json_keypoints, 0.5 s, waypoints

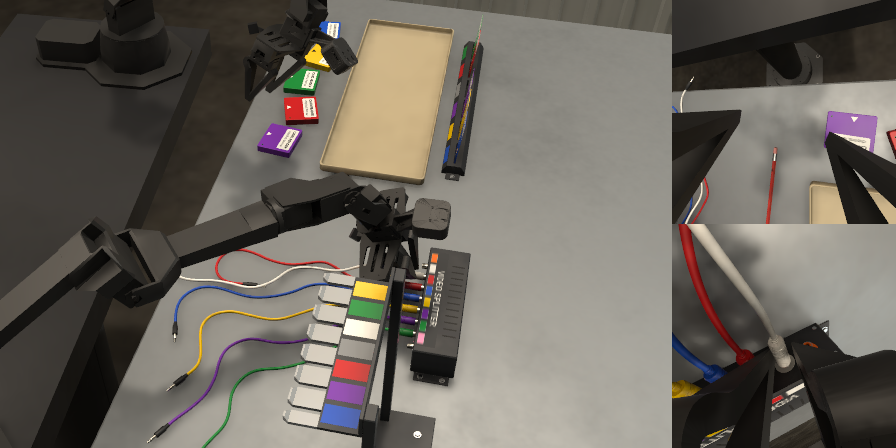R 641 -87 888, 51 19 -84, 9 96 27, 15. L 376 161 1005, -39 -22 -89, 31 89 -35, 66. Camera 614 -982 1818, -7 72 -69, 99 12 2
{"right": {"points": [580.2, -109.7, 988.8, 639.5, -104.2, 883.1, 642.7, -70.8, 892.4]}, "left": {"points": [423.4, 187.2, 1112.0, 389.6, 199.4, 989.6, 363.4, 123.2, 1019.5]}}

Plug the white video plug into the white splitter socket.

{"right": {"points": [582.5, -110.4, 993.8, 641.6, -105.4, 888.0, 644.9, -72.6, 897.0]}, "left": {"points": [423.6, 187.4, 1111.8, 389.6, 199.6, 989.5, 363.4, 123.3, 1019.4]}}
